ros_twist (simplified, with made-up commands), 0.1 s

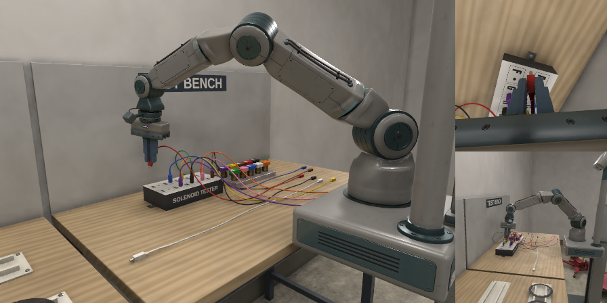R 640 297 168, 14 -3 -99, 91 40 12, 11. Base. Camera -201 786 377, 70 -69 -20, -70 -71 -1

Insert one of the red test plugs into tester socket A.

twist: {linear: {x: 0.114, y: -0.119, z: 0.025}, angular: {x: -0.62, y: -0.20, z: 0.16}}
gripper: {position: 0.000}
cmd_vel: {linear: {x: 0.000, y: 0.000}, angular: {z: 0.00}}
